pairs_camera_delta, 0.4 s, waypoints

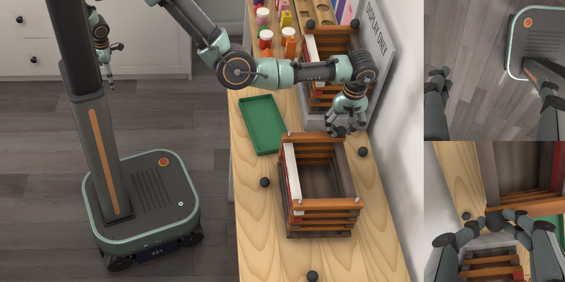R 367 -31 1412, -1 64 77, -100 -6 4, 23, tips 0 -20 146, 12 20 147, -12 20 147. L -416 -267 1994, -1 64 77, 36 72 -59, 126, tips 0 75 145, 12 -74 147, -12 -74 147. Base. Camera 2044, 1 -64 -77

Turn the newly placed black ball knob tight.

R: position x=+0 y=+0 z=+0 grip=-19 thumb thumb_x=+0 thumb_y=+21 thumb_z=-8 index index_x=+0 index_y=-15 index_z=-5 middle middle_x=+0 middle_y=-14 middle_z=-5 | L: position x=+0 y=+0 z=+0 rotation rx=+0.0 ry=+0.1 rz=-0.1 | base forward=+0 left=+0 turn_left=+0.0
